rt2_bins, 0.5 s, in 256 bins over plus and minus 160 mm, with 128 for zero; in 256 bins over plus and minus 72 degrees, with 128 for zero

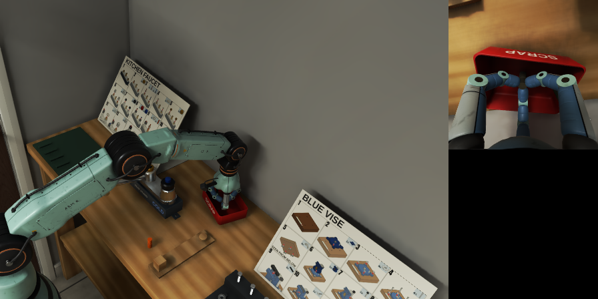R 625 -148 31, 0 0 -100, 67 74 0, 10, tips 0 -14 132, 11 6 132, -11 6 132. Base. Camera -189 -810 1125, 59 50 -63, 71 -70 11

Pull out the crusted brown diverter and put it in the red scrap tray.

0 128 128 128 128 128 128 206 128 122 128 136 133 129 120 133 129 128 128 128
